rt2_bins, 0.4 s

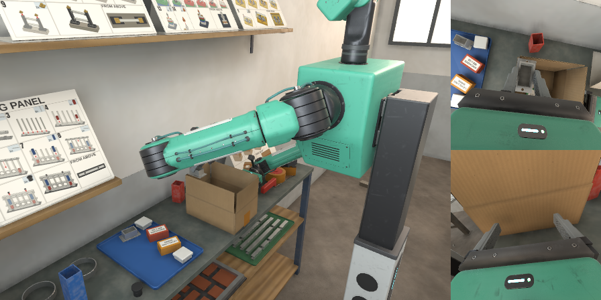R 521 -96 865, -3 98 -22, 100 3 0, 110. L 594 110 1033, 56 4 -83, 6 -100 -1, 31. Base. Camera -259 976 1619, 58 -72 -39, -78 -63 1

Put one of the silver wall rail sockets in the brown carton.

0 128 127 128 128 128 128 0 121 90 88 128 128 126 194 128 128 128
